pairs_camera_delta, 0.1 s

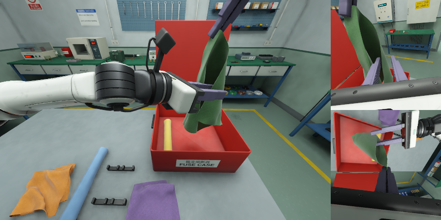R 131 -202 291, -43 62 65, -90 -27 -34, 2. L 141 -53 316, 87 -4 50, 45 53 -72, 32. Base. Head 0 36. Camera 1316, 0 -81 -59

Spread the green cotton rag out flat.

R: position x=+0 y=+0 z=+0 rotation rx=+0.0 ry=-0.1 rz=+0.0 grip=-2 | L: position x=+4 y=+2 z=+4 | head pan=+0.0 tilt=+0.1
